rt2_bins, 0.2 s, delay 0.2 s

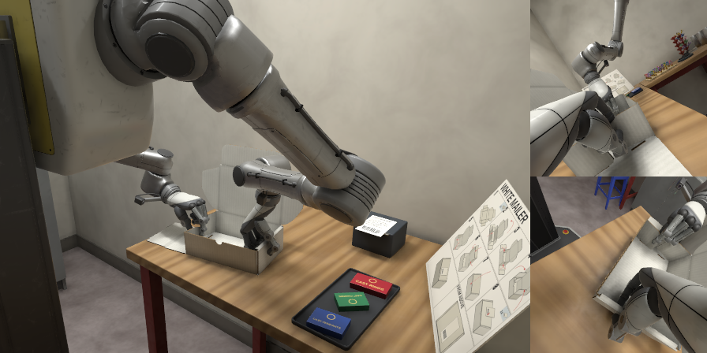R 494 -117 34, 3 -45 -89, -6 89 -45, 3, tips 17 37 123, 19 65 123, 6 47 80, -11 43 71. L 480 102 36, -10 -52 -85, 0 85 -53, 0, tips 20 -48 119, 18 -63 126, 7 -48 67, -11 -47 60. Base. Camera -362 -635 618, 80 49 -34, 52 -85 1

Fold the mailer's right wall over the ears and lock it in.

0 128 128 128 128 128 128 255 129 139 122 130 119 121 128 128 128 128 127 127 128 128 128 128 128 128 255 128 128 128 128 128 128 128 128 128 128 128 128 128 128 128
